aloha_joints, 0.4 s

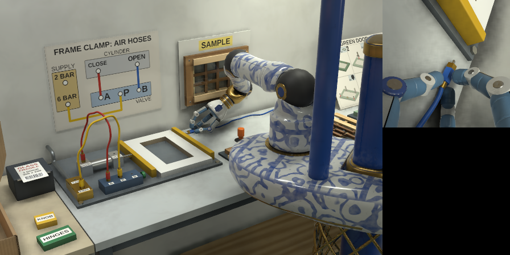R joints 33 87 -41 56 97 93 -78, 560 -304 816, 53 63 -57, 85 -35 41, 13, tips 0 -12 145, 14 8 146, -12 10 146. Torso joints 584. Base. Camera -359 1292 1587, 47 -80 -38, -87 -50 -2
[0.574, 1.521, -0.724, 0.971, 1.695, 1.616, -1.367, 0.09, 0.000, -0.012, 0.145, 0.014, 0.008, 0.146, -0.012, 0.010, 0.146, 0.584, 0.000, 0.000, 0.000]

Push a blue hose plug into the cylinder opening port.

[0.582, 1.525, -0.703, 0.962, 1.681, 1.595, -1.366, 0.08, 0.000, -0.015, 0.147, 0.008, 0.005, 0.146, -0.013, 0.008, 0.147, 0.583, 0.000, 0.000, 0.000]
